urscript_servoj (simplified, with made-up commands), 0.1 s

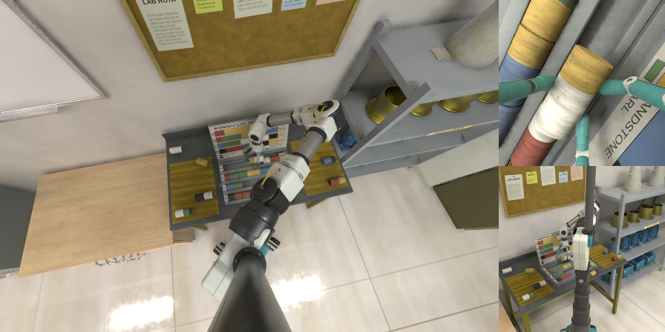R joints 53 100 -93 108 -96 51 -126, 247 -504 70, -2 2 -100, 72 -70 -3, 46, tips 0 -37 199, 21 14 198, -21 13 198. Torso joints 511. Base. Head -57 68. Camera 4 -62 1182, 20 -31 -93, -84 -55 0
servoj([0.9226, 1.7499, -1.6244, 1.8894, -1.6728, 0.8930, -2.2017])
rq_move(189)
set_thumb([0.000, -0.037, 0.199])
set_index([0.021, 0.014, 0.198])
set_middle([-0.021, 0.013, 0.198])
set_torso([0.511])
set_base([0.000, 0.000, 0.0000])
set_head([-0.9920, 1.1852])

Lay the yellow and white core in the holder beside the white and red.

servoj([0.9001, 1.7141, -1.6471, 1.8570, -1.6874, 0.8479, -2.1915])
rq_move(211)
set_thumb([0.000, -0.013, 0.193])
set_index([0.018, -0.003, 0.195])
set_middle([-0.018, -0.003, 0.195])
set_base([0.000, 0.000, -0.0001])
